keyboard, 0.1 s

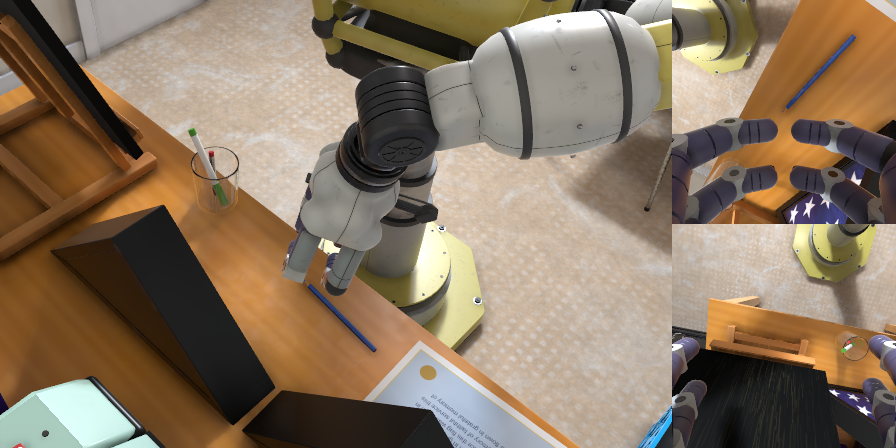R -286 609 1077, 0 100 0, 87 0 -50, 202, tips 29 -117 235, 29 116 235, -29 116 235, -29 -116 235. L 37 856 702, -21 95 22, -21 17 -96, 14, tips 29 20 210, 29 -20 210, -29 -20 210, -29 19 210. Camera 977, 6 75 66, 100 -8 0

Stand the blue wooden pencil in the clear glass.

L> d13 f10 s13 k3 e8 l1 x1
